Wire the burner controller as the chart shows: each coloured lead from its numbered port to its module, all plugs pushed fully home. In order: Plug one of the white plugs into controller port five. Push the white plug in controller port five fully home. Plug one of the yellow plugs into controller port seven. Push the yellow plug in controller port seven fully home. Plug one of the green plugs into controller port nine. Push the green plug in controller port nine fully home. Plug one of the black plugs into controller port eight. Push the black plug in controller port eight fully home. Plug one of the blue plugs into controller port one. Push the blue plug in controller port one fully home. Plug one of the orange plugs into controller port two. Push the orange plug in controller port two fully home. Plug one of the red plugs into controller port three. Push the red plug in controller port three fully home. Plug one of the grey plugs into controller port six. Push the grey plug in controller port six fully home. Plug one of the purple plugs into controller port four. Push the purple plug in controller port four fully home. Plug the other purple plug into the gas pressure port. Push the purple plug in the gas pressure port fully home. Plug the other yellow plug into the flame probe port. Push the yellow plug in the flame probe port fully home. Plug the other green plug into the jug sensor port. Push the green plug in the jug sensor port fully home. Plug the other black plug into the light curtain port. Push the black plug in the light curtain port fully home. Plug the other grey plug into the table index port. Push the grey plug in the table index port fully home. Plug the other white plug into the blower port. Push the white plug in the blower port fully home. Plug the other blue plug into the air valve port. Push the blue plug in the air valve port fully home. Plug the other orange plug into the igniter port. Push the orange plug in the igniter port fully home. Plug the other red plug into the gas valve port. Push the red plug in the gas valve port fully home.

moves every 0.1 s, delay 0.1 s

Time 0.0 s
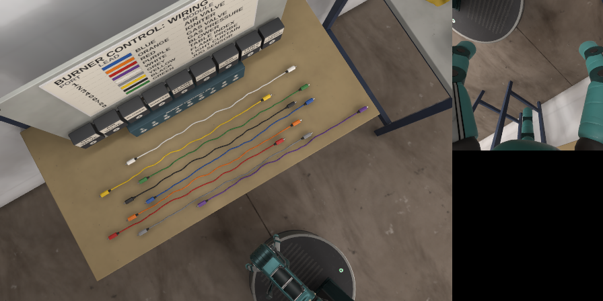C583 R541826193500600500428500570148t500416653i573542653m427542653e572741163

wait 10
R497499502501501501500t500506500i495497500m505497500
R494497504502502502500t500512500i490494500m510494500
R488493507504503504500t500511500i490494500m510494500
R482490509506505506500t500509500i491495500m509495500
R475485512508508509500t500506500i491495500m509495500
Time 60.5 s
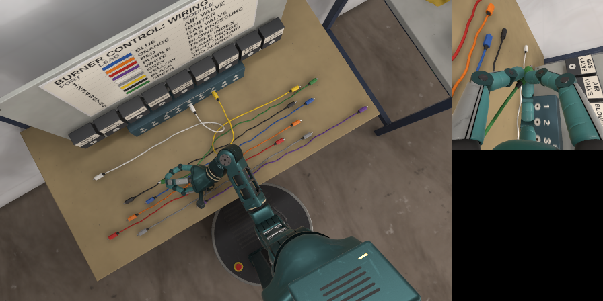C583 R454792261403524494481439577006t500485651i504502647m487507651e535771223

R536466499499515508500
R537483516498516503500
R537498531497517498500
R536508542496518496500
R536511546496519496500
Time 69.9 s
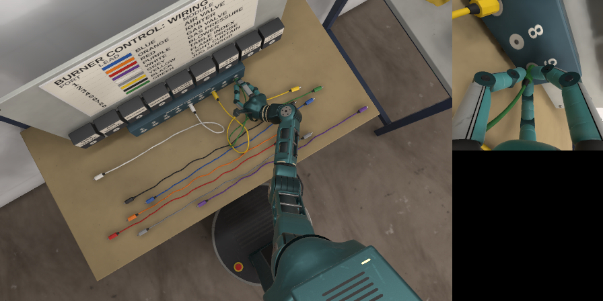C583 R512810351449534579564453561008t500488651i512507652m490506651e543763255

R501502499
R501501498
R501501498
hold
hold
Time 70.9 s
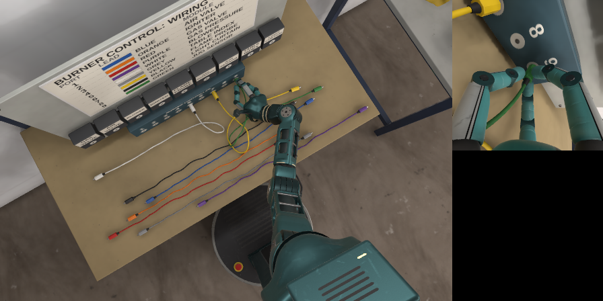C583 R512810351449534579564453561013t500486651i514508652m488507651e543764253

R503500495i504502501
Rt500499501m498501501
Ri500500501
Rt500501500
hold
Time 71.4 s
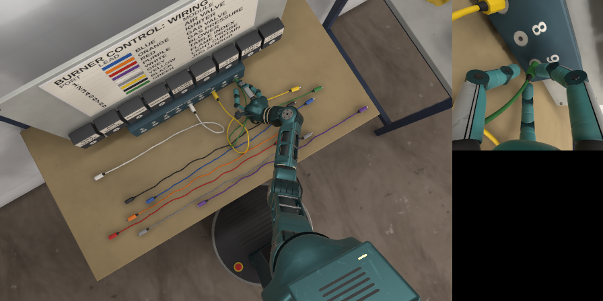C583 R513811349449534579564453561026t500479653i519511653m482511653e543764252

R501498499
R504490492
R509481484501499500500i500500499
R514474471505496500500
R515472460508493499500
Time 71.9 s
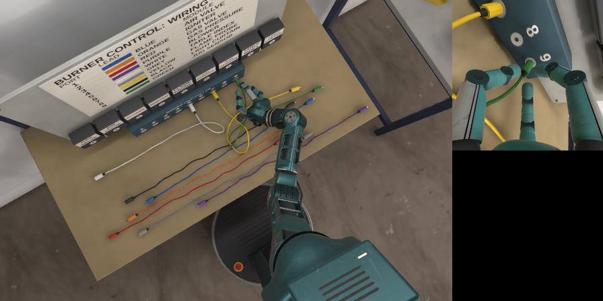C583 R516805345449534579563452561025t500479652i518510653m482510653e543766248

R509475452511488499500
R498480452511484499500
R480490462509478499500
R463499475505473499500
R446506488500470499500
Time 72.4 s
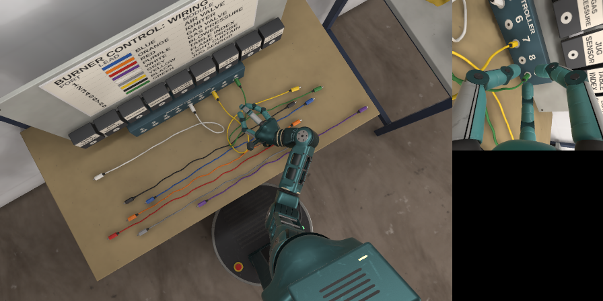C583 R514796323429523567544441568025t500479652i518510652m482510653e543770233

R436509495497469498500
R431508495495471498500
R431506490494473497500
R432505481494476495500
R435504473495479494500
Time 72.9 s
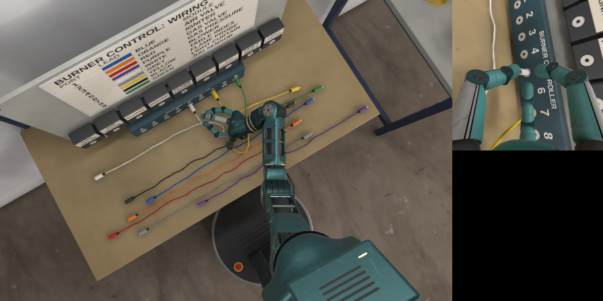C583 R480799317407529522503445584025t500479652i518510652m482510653e538765251

R441504462496482494500
R448505454498485493500
R456505446500488492500
R461506441501489492500
R463506439501489491500
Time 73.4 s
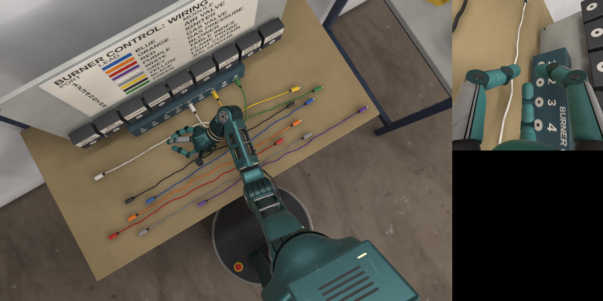C583 R453802293409541495473450582025t500479652i518510652m482510653e526764251

R463507441500489490500
R462508443500488490500
R462508446500487490500
R466506452500488491500
R473504460500490492500
